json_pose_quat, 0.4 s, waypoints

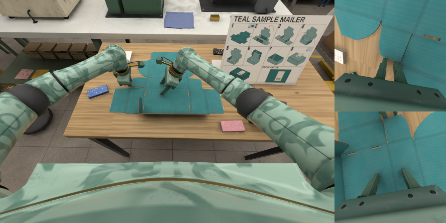R 538 24 868, 1 48 -88, 100 -1 0, 61. L 573 199 869, 26 3 -96, -96 -3 -26, 19. Base. Head 0 62. Camera 117 0 1388, 47 0 -88, 0 -100 0
{"right": {"position": [0.538, 0.024, 0.868], "rotation": [0.174, -0.689, -0.681, -0.178], "gripper": 0.061}, "left": {"position": [0.573, 0.199, 0.869], "rotation": [0.104, -0.711, 0.690, -0.084], "gripper": 0.019}, "base": [0.000, 0.000, 0.000], "head": [-0.002, 1.081]}

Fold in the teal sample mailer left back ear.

{"right": {"position": [0.537, 0.025, 0.857], "rotation": [0.171, -0.689, -0.681, -0.179]}, "left": {"position": [0.572, 0.191, 0.884], "rotation": [0.072, -0.721, 0.681, -0.107], "gripper": 0.020}, "head": [-0.004, 1.080]}
